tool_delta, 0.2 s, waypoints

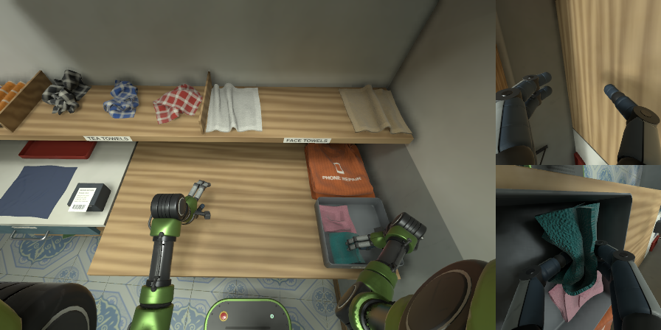R 412 920 257, -67 74 0, -74 -67 1, 9, tips 0 -12 143, 12 13 147, -12 14 148. L -168 764 402, 29 58 76, -20 81 -54, 79, tips 0 48 146, 12 -47 147, -12 -48 147. Base. Head 0 54. Camera 968, 0 81 58, 100 0 0

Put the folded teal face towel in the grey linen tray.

R500499513510500500492t500517492i500483492m500481492 L500500500500500500501t500501500i500500500m500499500 B500500500 E500500
